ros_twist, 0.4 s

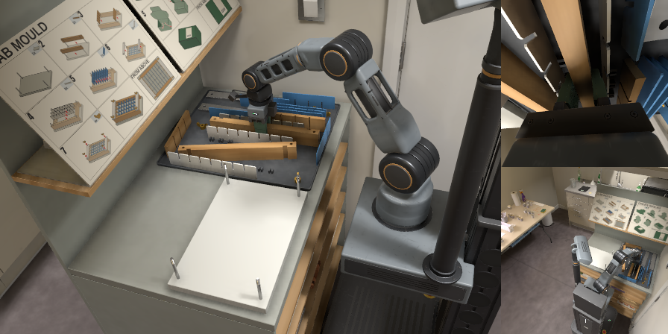R 524 -168 46, 0 0 -100, 4 -100 0, 24. Base. Camera 18 934 968, 34 -66 -67, -92 -37 -10

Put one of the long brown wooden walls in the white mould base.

twist: {linear: {x: 0.001, y: 0.000, z: 0.039}, angular: {x: 0.00, y: 0.00, z: 0.00}}
gripper: {position: 0.000}
cmd_vel: {linear: {x: 0.000, y: 0.000}, angular: {z: 0.000}}
